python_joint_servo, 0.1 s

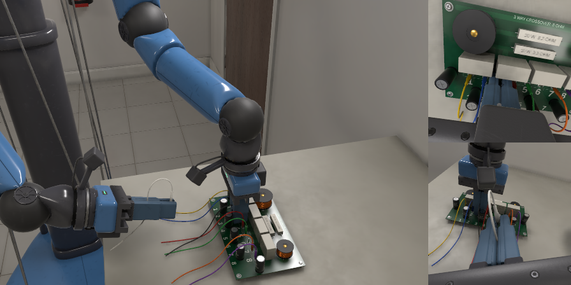R joints -24 24 42 86 -56 49, 525 181 972, 11 96 -27, 93 0 38, 5. L joints 15 14 71 0 -84 66, 501 330 877, 1 1 -100, 99 -16 1, 5. Torso joints 845. Camera 1047 53 1502, -75 31 -59, 38 92 0
right.servo_j([-0.413, 0.426, 0.732, 1.503, -0.981, 0.851])
right.gripper.move(0.005)
left.servo_j([0.263, 0.240, 1.239, -0.007, -1.470, 1.152])
left.gripper.move(0.005)
torso.move(0.845)

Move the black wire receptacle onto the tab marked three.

right.servo_j([-0.413, 0.420, 0.746, 1.499, -0.982, 0.858])
right.gripper.move(0.000)
left.servo_j([0.263, 0.238, 1.252, -0.005, -1.486, 1.152])
left.gripper.move(0.000)
